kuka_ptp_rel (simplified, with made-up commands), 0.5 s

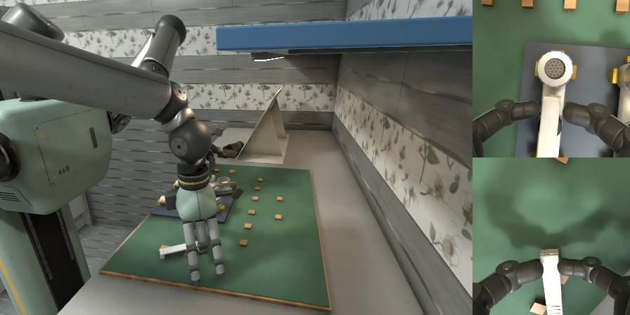R joints 133 22 -128 107 -60 32 -129, 513 -126 26, 0 1 -100, 49 -87 -1, 12, tips 0 -16 129, 23 90 139, 0 13 131, -23 90 139. L joints 143 20 -119 129 -65 13 -78, 471 108 74, 38 10 -92, 1 -99 -10, 20, tips 0 20 129, 23 -98 133, 0 -18 130, -23 -99 133. Torso joints 553. Base. Camera 684 -533 397, -20 91 -37, 98 20 -2

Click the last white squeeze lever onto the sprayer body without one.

R: PTP_REL {A1 0.61, A2 -7.18, A3 11.85, A4 -1.59, A5 -5.46, A6 4.72, A7 31.78}
R: GRIP(0.0)
R: SET_thumb({thumb_x 0.0, thumb_y 1.9, thumb_z -1.3})
R: SET_index({index_x 0.0, index_y -5.6, index_z 3.2})
R: SET_middle({middle_x 0.0, middle_y -2.2, middle_z -2.0})
R: SET_ring({ring_x 0.0, ring_y -7.4, ring_z 4.1})
L: PTP_REL {A1 0.69, A2 8.22, A3 -8.18, A4 -10.93, A5 -0.58, A6 9.04, A7 -19.77}
L: GRIP(19.8)
L: SET_ring({ring_x 0.0, ring_y -1.2, ring_z -1.5})
